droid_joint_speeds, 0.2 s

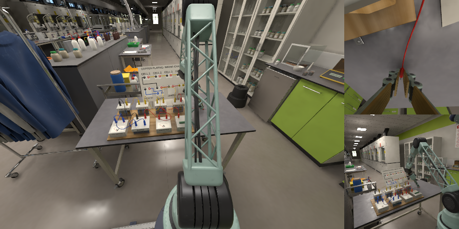R joints 54 42 101 -38 51 -48, 331 -700 47, -46 -19 -87, 37 -93 0, 12. Torso joints 25. Base. Camera 31 141 645, 46 -62 -63, -80 -60 0

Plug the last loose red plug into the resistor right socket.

[0.08, -0.30, 0.16, 0.36, -0.15, -0.35, 1.00, 0.000, 0.000, 0.000, 0.00]
